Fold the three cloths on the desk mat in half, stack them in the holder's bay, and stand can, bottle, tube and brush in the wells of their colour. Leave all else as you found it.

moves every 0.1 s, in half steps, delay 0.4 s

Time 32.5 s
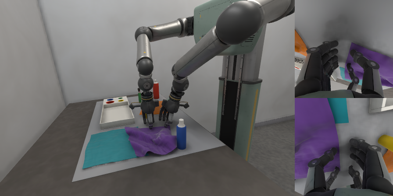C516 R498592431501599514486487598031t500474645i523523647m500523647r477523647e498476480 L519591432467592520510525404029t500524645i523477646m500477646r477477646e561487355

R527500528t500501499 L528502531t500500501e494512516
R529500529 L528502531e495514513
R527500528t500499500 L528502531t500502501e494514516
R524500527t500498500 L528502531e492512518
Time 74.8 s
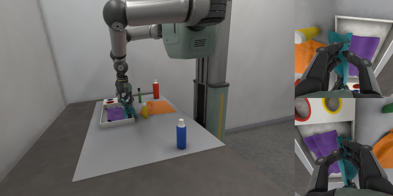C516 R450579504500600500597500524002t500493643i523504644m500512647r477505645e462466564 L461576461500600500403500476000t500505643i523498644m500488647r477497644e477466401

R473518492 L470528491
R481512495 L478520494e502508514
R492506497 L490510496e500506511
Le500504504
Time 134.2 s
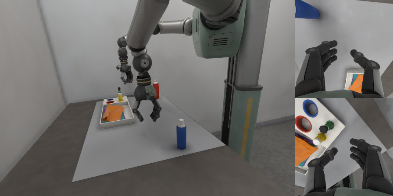C516 R453554552502600502551497586033t500474645i523524647m500524647r477524647e520455562 L495567396500600500403500476035t500527645i523475647m500475647r477475647e515461335

R581486507498500501500t500488500i500512500m500511500r500512500
R595486510t500488500i500512500m500512500r500512500
R602484510498500501500t500490500
R603484507498500501500
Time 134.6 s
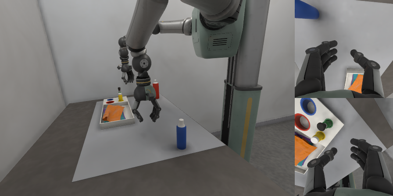C516 R459554553502600503551497586040t500470645i523528647m500528647r477528647e526452569 L495567396500600500403500476035t500527645i523475647m500475647r477475647e515461335

R603484507498500501500
R603486509e577498548
R602490510498500501500e579500543
R596492507
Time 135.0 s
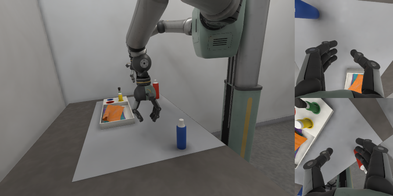C516 R479551554501600502551498586064t500459645i523541647m500540647r477541647e542450584 L495567396500600500403500476035t500527645i523475647m500475647r477475647e515461335

R589492506
R567494505
R543496504
R520498500
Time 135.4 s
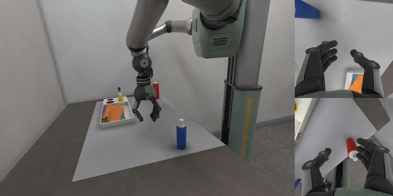C516 R501548556500600501551500586067t500456645i523542647m500542647r477542647e561451595 L495567396500600500403500476035t500527645i523475647m500475647r477475647e515461335

R506498500
R502498499500500500500
hold
R502500499
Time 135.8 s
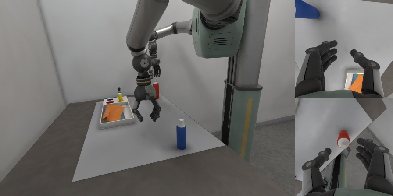C516 R514547557500600500551500586067t500456645i523542647m500542647r477542647e569453598 L495567397500600500403500476035t500527645i523475647m500475647r477475647e515461335

R501512497
R498526494
R498544496
R499556498
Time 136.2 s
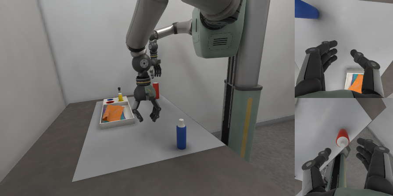C516 R514547557500600500551500586067t500456645i523542647m500542647r477542647e570453598 L495567396500600500403500476035t500527645i523475647m500475647r477475647e515461335

R502562499
R504558498
R504546498
R502530499
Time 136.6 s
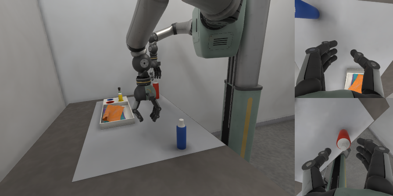C516 R514555557500600500551500586067t500456645i523542647m500542647r477542647e566456598 L495567396500600500403500476035t500527645i523475647m500475647r477475647e515461335

R502514499e498514501
hold
hold
Rt500502500i500498500m500498500r500498500
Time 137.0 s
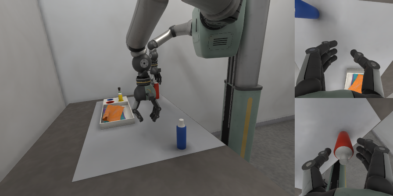C516 R514566557500600500551500586067t500456645i523542647m500542647r477542647e563460597 L495567397500600500403500476035t500527645i523475647m500475647r477475647e515461335

Rt500505500i500495500m500495500r500495500
Rt500509500i500491500m500491500r500491500
Rt500511500i500489500m500489500r500489500
Rt500501500i500499500m500499500r500499500
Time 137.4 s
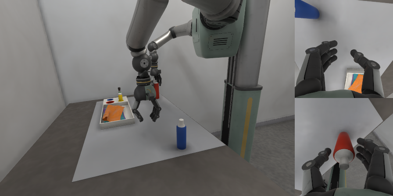C516 R514568557500600500551500586066t500457645i523541647m500541647r477541647e564462597 L495567396500600500403500476035t500527645i523475647m500475647r477475647e515461335

Rt500505499i500497499m500497499r500497499
Rt500502500i500498500m500497500r500498500
Rt500505500i500495500m500494500r500495500
Rt500500501i500499500m500499500r500499500
Rt500503500m500499500
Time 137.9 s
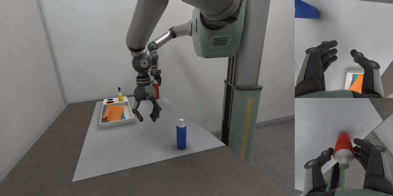C516 R514568557500600500551500586051t500464645i523533647m500533647r477533647e564462597 L495567396500600500403500476035t500527645i523475647m500475647r477475647e515461335

Rt500507498i500499499m500497499r500499499
Rt500509498i500498499m500496499r500497499
R502498499t500507498
R502486499t500507499i500497500m500492499r500497500
R502468499i500497500r500497500
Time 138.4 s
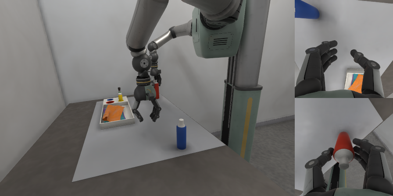C516 R514568557500600500551500586048t500466645i523531646m500532647r477531646e564462597 L495567396500600500403500476035t500527645i523475647m500475647r477475647e515461335

R500450500m500490498
R500440500t500507499i500498500r500498500
R502446499i500498500
R502462499
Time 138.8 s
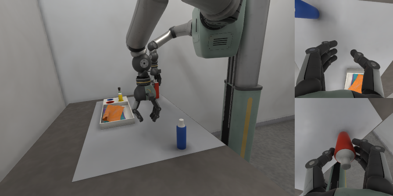C516 R514565557500600500551500586047t500469644i523528646m500534647r477528646e565461598 L495567397500600500403500476035t500527645i523475647m500475647r477475647e515461335

R502480499
hold
hold
hold
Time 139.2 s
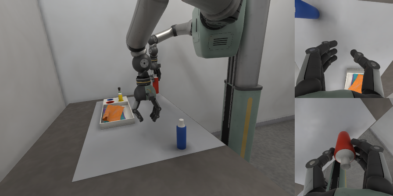C516 R514554557500600500551500586046t500469645i523526646m500533647r477526646e568458598 L495567396500600500403500476035t500527645i523475647m500475647r477475647e515461335

B500501503
B501503512
B502506525
B503509539
B504513550
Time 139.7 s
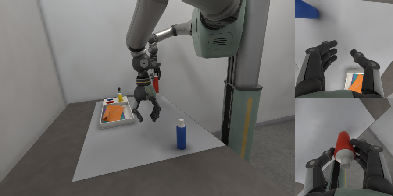C516 R513553557500600500551500586046t500469645i523525646m500533647r477526646e567457598 L495567396500600500403500476035t500527645i523475647m500475647r477475647e515461334

B505515560
B505517566
B505518572
B505519575
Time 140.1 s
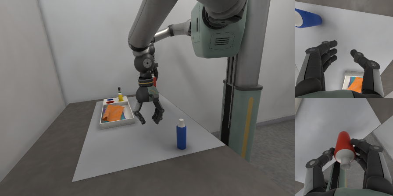C516 R503554546500600500543500590046t500469645i523525646m500533647r477526646e550457590 L499567385500600500405500468035t500527645i523475647m500475647r477475647e527461322

B505518574
B505517571
R503498501 B504516565
B504515558
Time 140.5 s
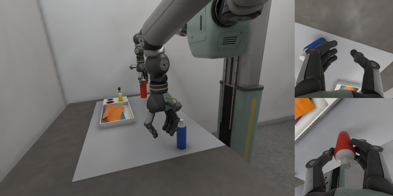C516 R483553516500600500524500597046t500469645i523525646m500533647r477526646e519457569 L512567358500600500414500449035t500527645i523475647m500475647r477475647e554461302

B504512549
B503509537
B502506525
B501503511
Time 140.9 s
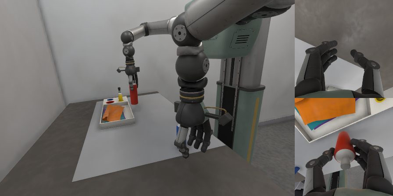C516 R470553483500600500503500600046t500469645i523525646m500533647r477526646e495457543 L532567334500600500427500432035t500527645i523475647m500475647r477475647e582461289

hold
hold
hold
hold
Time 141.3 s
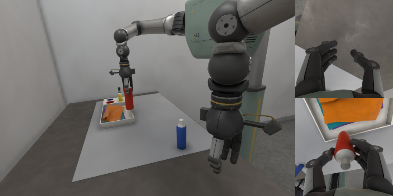C516 R466553466500600501493499600046t500469645i523525646m500533647r477526646e486457531 L543567324500600501434500425035t500527645i523475647m500475647r477475647e594461285

hold
R490498513
R478498531500502500500
R463498552
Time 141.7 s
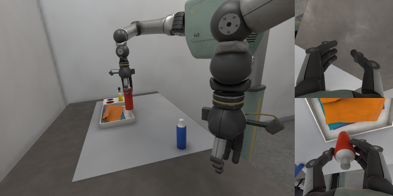C516 R466553467500600500493500600046t500469645i523525646m500533647r477526646e487457532 L542567325500600500434500425035t500527645i523475647m500475647r477475647e594461285

R448496567500502500500
R438496576502504499500
R437498578
R436498581502502499500
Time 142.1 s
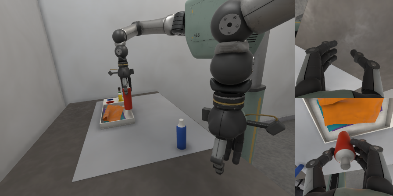C516 R463554471500600500494500600046t500469645i523525646m500533647r477526646e490458535 L542567325500600500434500425035t500527645i523475647m500475647r477475647e594461285

R436498581503504501500e503500503
R438498580e498494496
R437498578501504502500
R436496579500504500500
